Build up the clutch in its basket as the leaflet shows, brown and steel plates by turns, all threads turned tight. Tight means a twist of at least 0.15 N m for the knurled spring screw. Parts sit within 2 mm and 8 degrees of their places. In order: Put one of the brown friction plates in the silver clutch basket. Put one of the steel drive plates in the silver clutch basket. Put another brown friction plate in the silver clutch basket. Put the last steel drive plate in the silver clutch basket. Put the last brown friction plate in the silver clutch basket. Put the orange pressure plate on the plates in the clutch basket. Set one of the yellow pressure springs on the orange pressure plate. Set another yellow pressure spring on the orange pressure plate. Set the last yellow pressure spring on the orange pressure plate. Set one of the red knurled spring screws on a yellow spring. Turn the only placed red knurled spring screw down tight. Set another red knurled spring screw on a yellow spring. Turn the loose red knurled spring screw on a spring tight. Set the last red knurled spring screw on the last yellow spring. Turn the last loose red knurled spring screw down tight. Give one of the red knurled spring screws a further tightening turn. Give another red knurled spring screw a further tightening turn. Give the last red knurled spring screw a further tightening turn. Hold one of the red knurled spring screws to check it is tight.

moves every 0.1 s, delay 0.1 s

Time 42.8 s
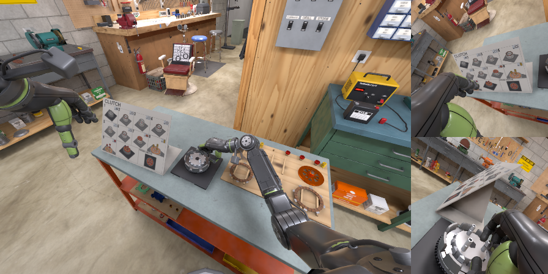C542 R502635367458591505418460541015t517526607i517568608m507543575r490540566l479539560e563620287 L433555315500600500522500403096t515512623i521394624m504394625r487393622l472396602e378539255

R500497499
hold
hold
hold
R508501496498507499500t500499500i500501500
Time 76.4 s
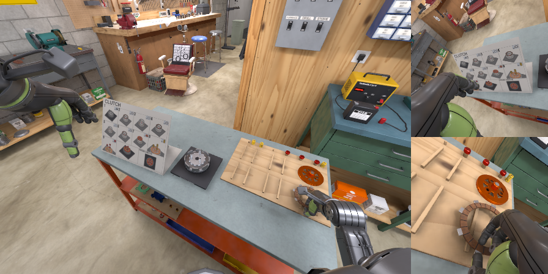C542 R601653318488599504558504581006t518531607i518561609m507544565r490541558l479540552e582623221 L432555316500600500522500403096t515512623i521394624m504394625r487393622l472396602e377539255

R500486500m500501498r499501499l500501499
R500495500
hold
hold
R500489500
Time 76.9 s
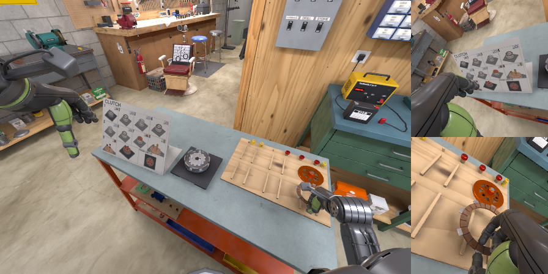C542 R601649318488599504558504581007t518531607i518561609m507545562r490542557l478541551e584623222 L433555316500600500522500403096t515512623i521394624m504394625r487393622l472396602e377539255

R500478500501499500500
R500468501501494500500
R499463501500487501500
R493464504500483501500
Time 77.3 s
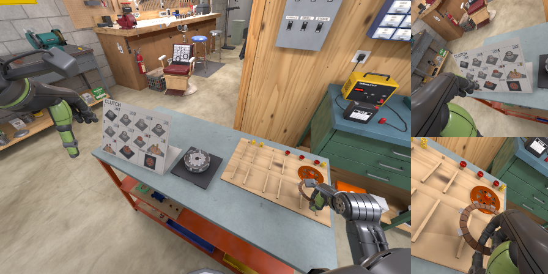C542 R601641318488599505555503583007t518531607i518561609m507545562r490542557l478541551e588622224 L433555316500600500522500403096t515512623i521394624m504394625r487393622l472396602e378539255

R484471509500482501500
R472482516501482501500
R462493520501481501500i502491495r500501499
R457498522501481501500
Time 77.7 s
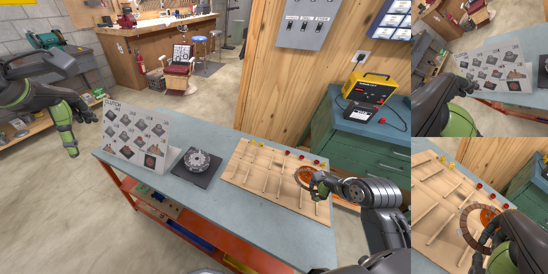C542 R594629322486599501532503595007t518531607i518561609m507545562r490542557l478541551e598618231 L432555316500600500522500403096t515512623i521394624m504394625r487393622l472396602e377539256

R456499522501481501500
R456499522501481501500
R456499522501481502500
R456499522501481502500
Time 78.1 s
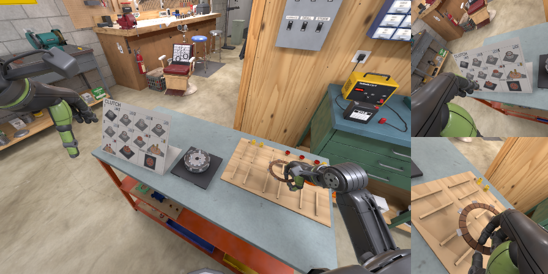C542 R576629331486599498504503600007t518531607i518561609m507545562r490543556l478541551e600618243 L433555316500600500522500403096t515512623i521394624m504394625r487393622l472396602e377539255

R455499522501481501500
R455499522501481501500
R456498521501481502500
R455498521501481502500e483501537
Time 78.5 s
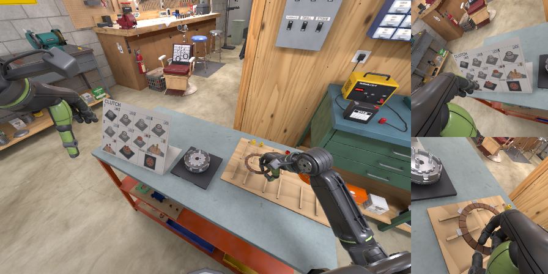C542 R557629340486599494475502597007t518531607i518561609m507545562r490543556l478541551e599617259 L433555316500600500522500403096t515512623i521394624m504394625r487393622l472396602e377539255

R455499521501481501500e478501537
R455499521501481501500
R455499521501481502500
R456499521502482502500
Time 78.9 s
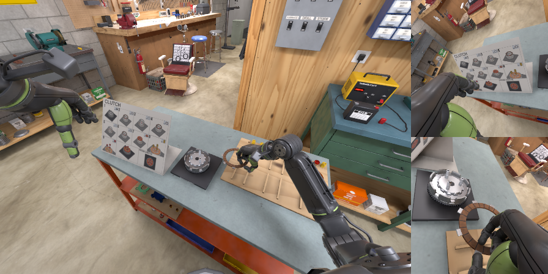C542 R538629349487599490449502586007t518531607i518561609m507545562r490543556l478541551e591617275 L433555315500600500522500403096t515512623i521394624m504394625r487393622l472396602e378539255

R456498521502482501500
R455498521501481501500
R456499520501481501500
R458500519501482501500t500505498
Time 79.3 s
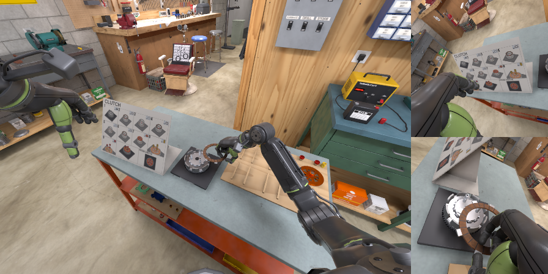C542 R520629358489599488427500568007t518531607i518561609m507545562r490543556l478541551e579613290 L433555315500600500522500403096t515512623i521394624m504394625r487393622l472396602e378539255

R462502517501483501500
R475507511501486501500
R488511504501490501500
R497508500501495501500
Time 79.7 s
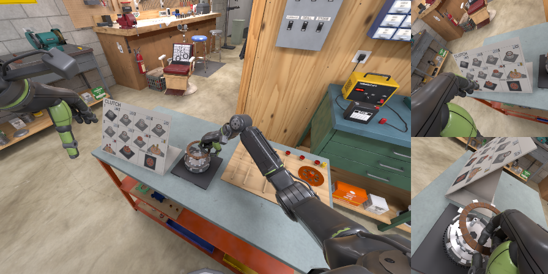C542 R505630365492599486412499548007t518531607i518561609m507545562r490543556l478541551e567608301 L433556315500600500522500403096t515512623i521394624m504394625r487393622l472396602e378539255

hold
hold
hold
hold
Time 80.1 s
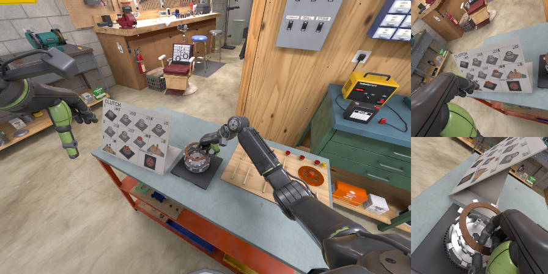C542 R503633366492599487410498544007t518531607i518561609m507545562r490543556l478541551e566608301 L433555315500600500522500403096t515512623i521394624m504394625r487393622l472396602e378539255

hold
hold
R502499499
hold
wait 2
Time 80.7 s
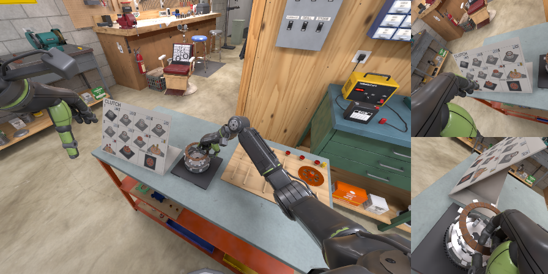C542 R504633366492599487410498544007t518531607i518561609m507545562r490543556l478541551e566608301 L433555315500600500522500403096t515512623i521394624m504394625r487393622l472396602e378539255

R500507499498501499500
R500515499496502498500
R500519499497502498500
R500517499
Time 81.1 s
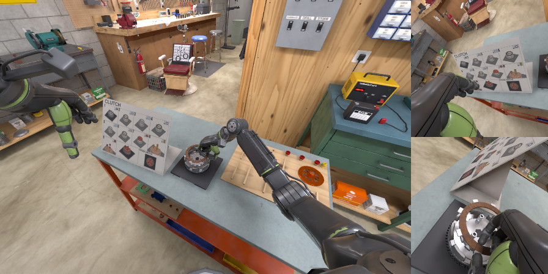C542 R504637366493598483411502546007t518531607i518561609m507545562r490543556l478541551e565608301 L433555315500600500522500403096t515512623i521394624m504394625r487393622l472396602e378539255

R500515498
R501513499
R501510499
R500507499
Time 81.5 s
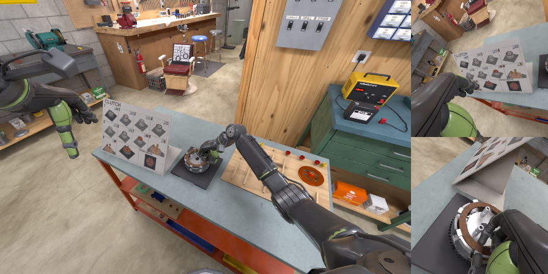C542 R504644366494598483411502546007t518531607i518561609m507545562r490543556l478541551e565610300 L433555315500600500522500403096t515512623i521394624m504394625r487393622l472396602e378539255

hold
hold
hold
R501499499t500503499i500496498
Rt501500500i500499500
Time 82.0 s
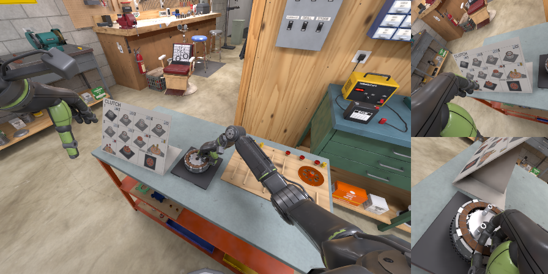C542 R504645366493598483411502546007t518531607i518561609m507545562r490543556l478541551e564610299 L433555315500600500522500403096t515512623i521394624m504394625r487393622l472396602e378539255

Rt500498500i500502500
Rt500495500i500505500
Rt499492500i499510499m500499503r500499502l500499502
Rt499495499i499507499m500499507r500497503l500499504
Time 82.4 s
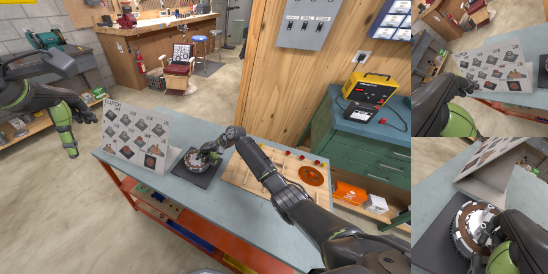C542 R504646366493598483411502546010t518529607i518562609m507545562r490543556l478541551e564610299 L433555315500600500522500403096t515512623i521394624m504394625r487393622l472396602e378539255

Rt499498499m500498507r500498506l500499503
Rm500499507r500499504l501499505
R501494499t500501500m499500505l501499504
R501486499r500500502l501499504
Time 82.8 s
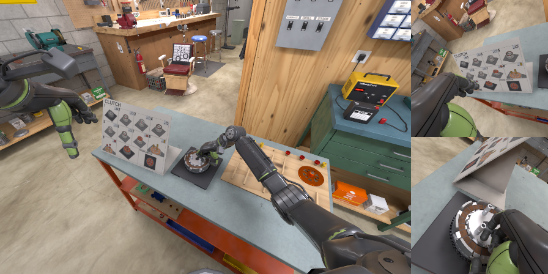C542 R504646366493598483411502546017t517524606i517569608m507543570r490540561l478540555e564610299 L433555315500600500522500403096t515512623i521394624m504394625r487393622l472396602e378539255

R501478500m500501502r500500502l500500502
R500473500r500500502
R500472500m500500501r500500502l500500501
R500474499r500500502
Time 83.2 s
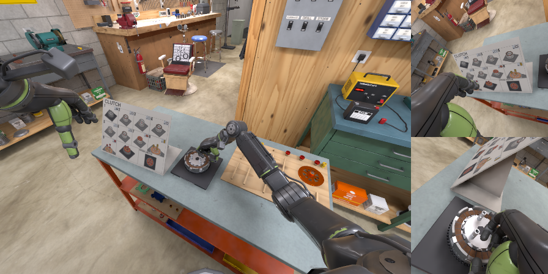C542 R504638366494598483411502546017t517525607i517569608m506544574r490540564l478539559e565608301 L433555315500600500522500403096t515512623i521394624m504394625r487393622l472396602e378539255

R501480499r500500502
hold
hold
R500499499
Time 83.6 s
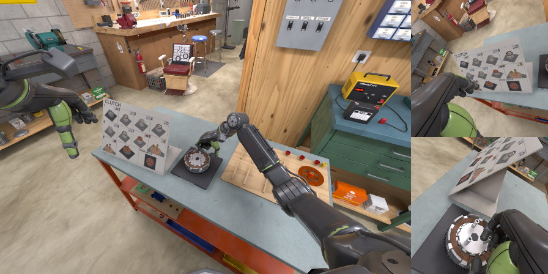C542 R504630366494598483411502546017t517525607i517569608m506543574r490540566l478539560e565606303 L433556315500600500522500403096t515512623i521394624m504394625r487393622l472396602e378539255

hold
Rt500499501i499501502
R501499499t501494508i498508510
Rt501481516i498522516
Rt501471516i499529513
Rt498470508i500523506
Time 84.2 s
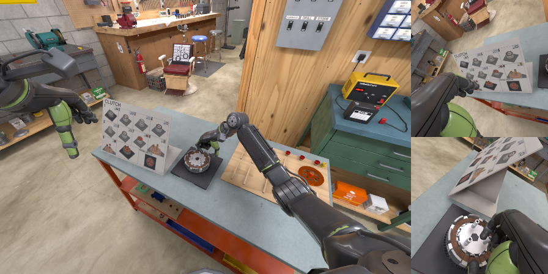C542 R504630366494598483411502546028t518518615i515579619m506543574r490540566l478539560e565606303 L433555315500600500522500403096t515512623i521394624m504394625r487393622l472396602e378539255

Rt499481502
Rt497492499i500506499
Rt498497499
hold
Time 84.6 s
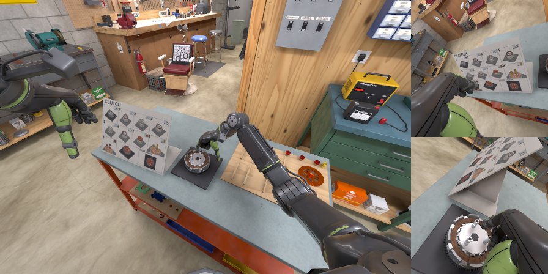C542 R504630366494598483411502546070t516489623i515604624m506543574r490540566l478539560e565606303 L433555315500600500522500403096t515512623i521394624m504394625r487393622l472396602e378539255

hold
R514500499500502500500t500516501i500489501
R529501498501504500500t500517502i500489502e516507491
R543502496501506499500t500515501i500487501
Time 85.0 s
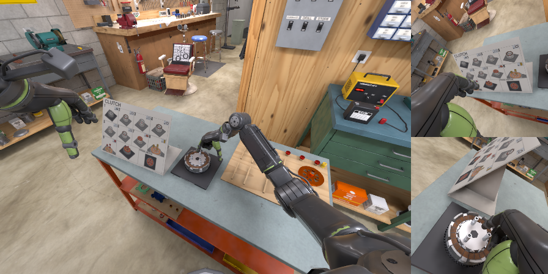C542 R508630366493598483412502548060t515496624i515599625m506543574r490540566l478539560e567606302 L433556315500600500522500403096t515512623i521394624m504394625r487393622l472396602e378539255

R552502495501508499500t500512500i500488500
R556502495502509499500t500512500i500489500
R556503496502508498500t500513500i500489500
R555504496501508498500t500511500i500488500
